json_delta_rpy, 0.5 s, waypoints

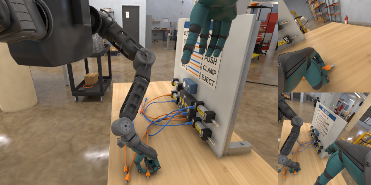R 512 -244 513, -17 7 -98, 39 92 0, 96, tips 15 -12 123, 21 106 124, 4 106 125, -13 107 122. L 392 -121 -1, 7 -27 -96, -97 -25 0, 0, tips 18 -36 105, 19 -59 108, 6 -43 66, -10 -40 59. Base. Camera 478 -629 575, -22 90 -38, 97 24 0

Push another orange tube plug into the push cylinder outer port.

{"right": {"position": {"x": 0.2, "y": 0.3, "z": 0.0}, "thumb": {"thumb_x": -0.1, "thumb_y": 0.1, "thumb_z": 0.0}}, "left": {"position": {"x": 12.5, "y": 20.6, "z": 44.1}, "rotation": {"roll": -0.2, "pitch": 2.3, "yaw": 10.1}, "thumb": {"thumb_x": 2.1, "thumb_y": -18.5, "thumb_z": -11.2}, "index": {"index_x": 3.9, "index_y": 21.0, "index_z": -14.9}, "middle": {"middle_x": 0.0, "middle_y": -1.4, "middle_z": -2.8}, "ring": {"ring_x": 0.0, "ring_y": -1.1, "ring_z": -2.1}}}
